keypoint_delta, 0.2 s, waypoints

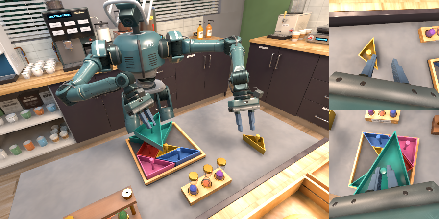R -92 430 562, 41 84 -36, -65 0 -76, 15. L 300 472 551, 6 84 -54, -99 0 -11, 40. Base. Camera 561, -4 54 84, 100 8 0

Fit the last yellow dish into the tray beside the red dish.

R580500505505500522535500538 L551507507490498503490498493 B500500500
